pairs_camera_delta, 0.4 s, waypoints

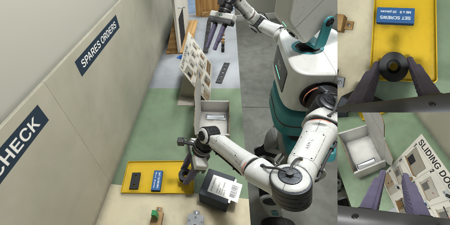R 220 -339 1131, -32 91 26, -71 -41 57, 34. L 69 263 927, -28 71 64, -9 -68 72, 56. Base. Camera 891, -14 -71 -69

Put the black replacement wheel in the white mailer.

R: position x=+0 y=+0 z=+0 | L: position x=+37 y=-69 z=-23 rotation rx=+0.6 ry=+3.4 rz=+3.0 grip=-6 | base forward=+0 left=+0 turn_left=+0.0
